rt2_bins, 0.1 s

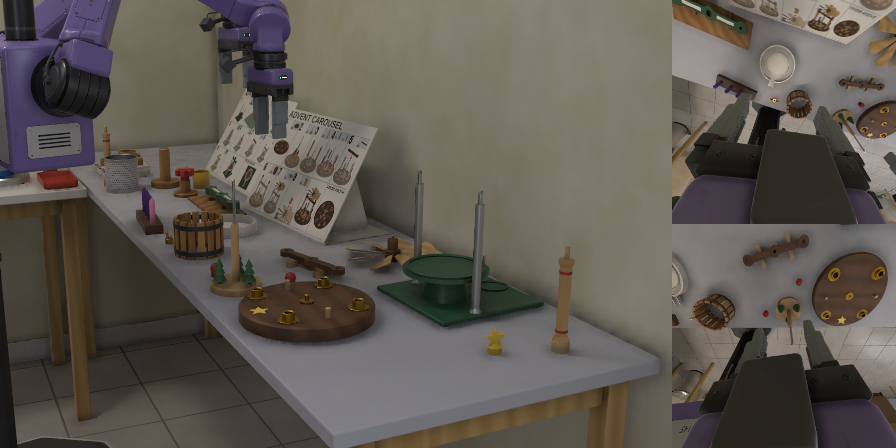R 397 -403 312, 0 0 -100, 0 -100 0, 54. L 533 -48 372, 0 0 -100, 0 -100 0, 94. Base. Camera -555 -1901 591, 58 78 -26, 80 -60 0

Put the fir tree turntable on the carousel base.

0 115 127 123 127 134 128 163 128 128 128 128 128 128 0 128 128 128
